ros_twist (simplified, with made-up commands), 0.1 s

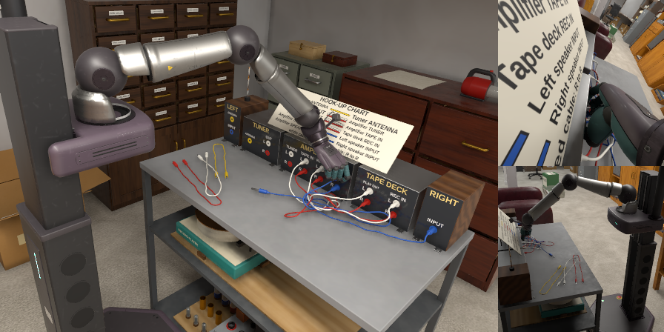R 683 -300 65, 21 -4 -98, -16 -99 0, 3, tips 13 34 105, 19 60 108, 7 45 62, -10 43 55, -22 42 51. Base. Camera -349 -902 697, 64 62 -46, 72 -69 6

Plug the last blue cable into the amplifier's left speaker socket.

twist: {linear: {x: -0.025, y: 0.002, z: 0.000}, angular: {x: 0.00, y: -0.10, z: 0.16}}
gripper: {position: 0.009}
thumb: {thumb_x: 0.000, thumb_y: 0.000, thumb_z: 0.000}
index: {index_x: 0.000, index_y: 0.000, index_z: 0.000}
middle: {middle_x: 0.000, middle_y: 0.000, middle_z: 0.000}
ring: {ring_x: 0.000, ring_y: 0.000, ring_z: 0.000}
little: {little_x: 0.000, little_y: 0.000, little_z: 0.000}
cmd_vel: {linear: {x: 0.000, y: 0.000}, angular: {z: 0.00}}
